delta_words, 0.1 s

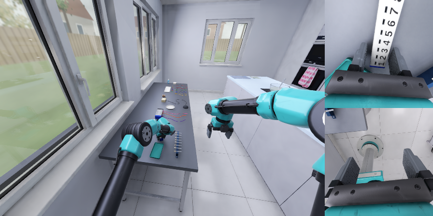R 317 449 497, 0 100 0, 100 0 -6, 94. L -14 723 768, -10 97 24, 92 0 40, 48. Camera 1528, 0 48 88, 100 0 0

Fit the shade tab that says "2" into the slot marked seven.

L right 1 up 7 near 1 tipaway 0
